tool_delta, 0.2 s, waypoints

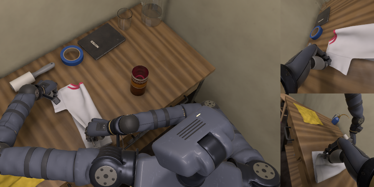R -99 1150 455, -20 98 5, -97 -21 11, 0, tips 16 41 125, 23 54 126, 3 48 126, -13 47 122, -28 49 109. L -296 1183 662, 0 100 0, -29 0 -96, 0, tips 14 -43 124, 22 -49 125, 4 -47 125, -13 -47 122, -28 -49 109. Camera 1200, 7 86 51, 100 -9 0

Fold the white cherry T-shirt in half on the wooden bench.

R511502513499496499501t502520492i498487495m501494497r500500500l500500500 L500501500t503482492i497512495m500505497r500500500l500500500
